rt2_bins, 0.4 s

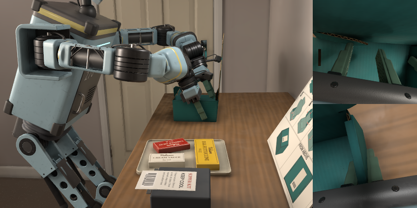R 558 -101 25, 41 -2 -91, -5 -100 0, 9. L 590 66 62, 39 -35 -85, -19 -94 30, 41. Base. Camera 584 -1269 390, -17 95 -26, 99 16 -5

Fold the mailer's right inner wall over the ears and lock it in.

0 128 128 128 128 128 128 255 95 149 166 126 149 126 254 128 128 128
